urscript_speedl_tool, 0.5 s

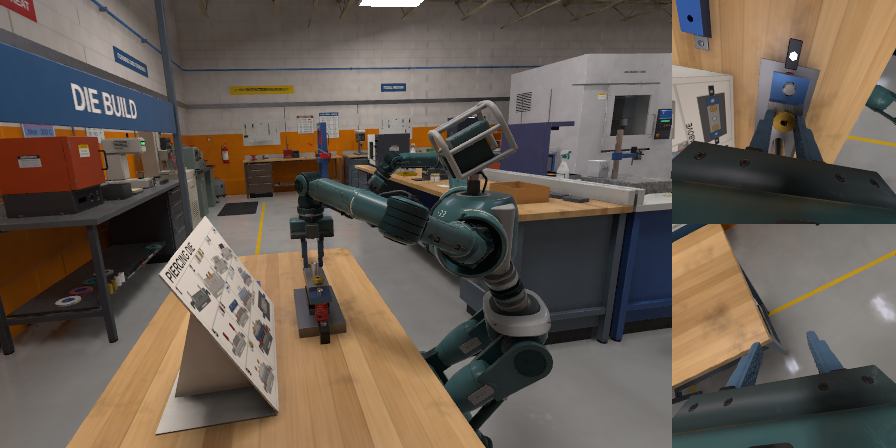R 97 259 1521, -63 77 6, 9 -1 100, 62. L -73 322 933, -1 100 -1, 99 1 12, 28. Base. Camera 445, -1 23 97, 100 4 0

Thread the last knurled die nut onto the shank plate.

speedl(in_tool([0.000, 0.000, 0.000, 0.00, 0.00, 0.00]), a=5) # right
rq_move(111) # right
speedl(in_tool([0.001, 0.000, 0.000, -0.01, 0.01, 1.90]), a=5) # left
rq_move(255) # left
set_base([0.000, 0.000, 0.000])
